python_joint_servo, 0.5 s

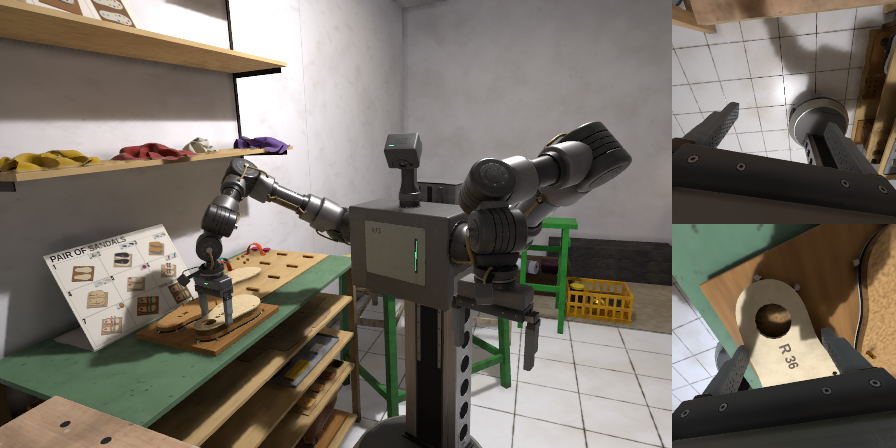R joints -51 147 40 101 -58 26 -39, 541 -336 62, 1 0 -100, 17 -99 0, 92. L joints -25 137 29 105 -72 39 134, 456 439 191, 0 0 -100, 0 -100 0, 110. Torso joints 613. Base. Camera 1096 707 568, -70 -68 -22, -69 72 -5
right.servo_j([-0.895, 2.558, 0.699, 1.757, -1.017, 0.449, -0.681])
right.gripper.move(0.092)
left.servo_j([-0.432, 2.395, 0.498, 1.836, -1.252, 0.673, 2.336])
left.gripper.move(0.110)
torso.move(0.613)
base.move(0.000, 0.000, 0.000)

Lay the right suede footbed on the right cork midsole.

right.servo_j([-0.911, 2.557, 0.695, 1.758, -1.006, 0.434, -0.678])
right.gripper.move(0.082)
